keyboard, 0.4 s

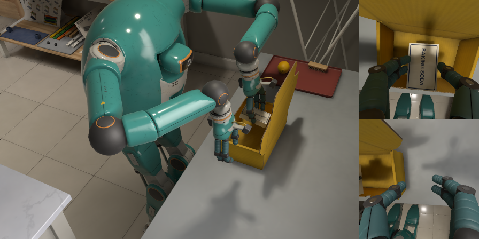R 84 883 809, 19 98 5, -45 13 -88, 50, tips 0 -35 146, 12 33 147, -12 33 147. L 193 917 1011, 19 98 -9, -42 -1 -91, 53, tips 0 44 146, 12 -24 147, -12 -29 147. Base. Camera 1835, -6 68 73, 100 8 0

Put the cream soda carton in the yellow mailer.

L> a24 f55 s40 k1 e4 l1 x15
